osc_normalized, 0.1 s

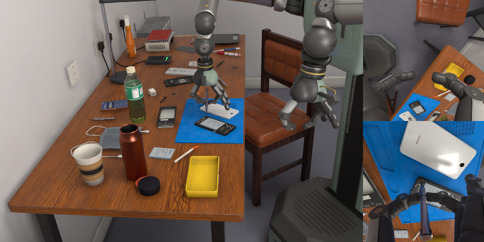R 494 -230 67, 2 4 -100, -83 57 0, 5, tips 0 -13 129, 23 81 144, 0 10 131, -23 81 144. L 473 287 217, 18 1 -98, 98 -2 18, 26, tips 0 23 129, 23 -102 129, 0 -21 131, -23 -102 129. Base. Camera 1066 995 770, -30 -81 -49, -92 39 -8

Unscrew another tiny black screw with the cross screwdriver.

[0.000, 0.000, 0.004, 0.007, -0.007, -0.351, 1.00, 0.000, 0.000, 0.000, 0.000, 0.000, 0.000, 0.000, 0.000, 0.000, 0.000, 0.000, 0.000, 0.000, 0.000, 0.000, 0.000, 0.000, 0.000, 0.58, 0.000, 0.000, 0.000, 0.000, 0.000, 0.000, 0.000, 0.000, 0.000, 0.000, 0.000, 0.000, 0.000, 0.000, 0.000]
